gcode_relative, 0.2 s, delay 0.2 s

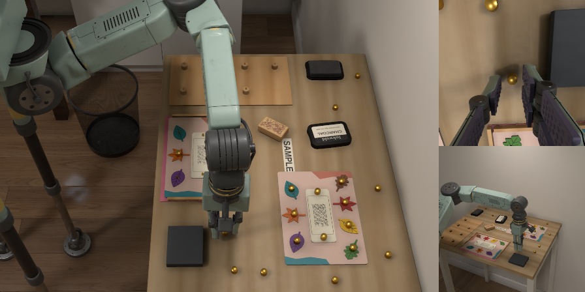R 619 -249 27, 0 0 -100, -100 5 0, 24. Base. Camera 602 -820 1016, 0 61 -79, 100 0 0

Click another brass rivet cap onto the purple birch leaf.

G91 G1 X-0.3 Y0.2 Z-2.4
